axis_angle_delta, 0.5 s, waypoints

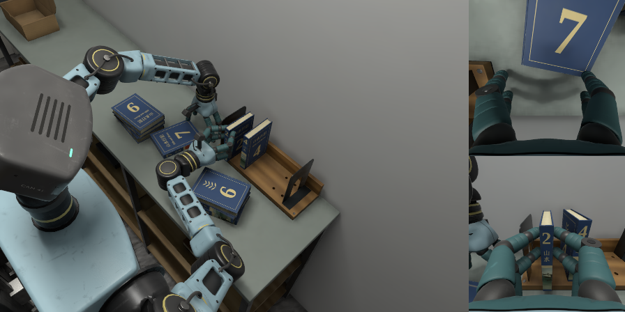R 558 128 937, 100 1 0, 1 -100 0, 13, tips 18 -15 130, 19 15 130, -19 15 130, -19 -15 130. L 595 283 831, -1 4 -100, -4 100 4, 110, tips 18 60 133, 19 -66 131, -19 -66 131, -19 66 131. Base. Camera 34 -370 1748, 47 41 -78, 72 -69 7

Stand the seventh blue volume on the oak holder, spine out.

right position: 0.0 -0.1 -0.1; rotation: 0.32 0.95 -0.03 0.5; gripper: 0.0; thumb: 0.0 1.2 -0.5; index: 0.0 -1.9 -0.9; middle: 0.0 -1.9 -0.9; ring: 0.0 1.9 -0.9
left position: -2.6 0.1 5.9; rotation: -0.94 -0.22 -0.26 2.1; gripper: 11.1; thumb: 0.1 0.5 -0.1; index: 0.0 0.0 0.0; middle: 0.0 0.0 0.0; ring: 0.0 0.0 0.0
base: 0.0 0.1 0.0
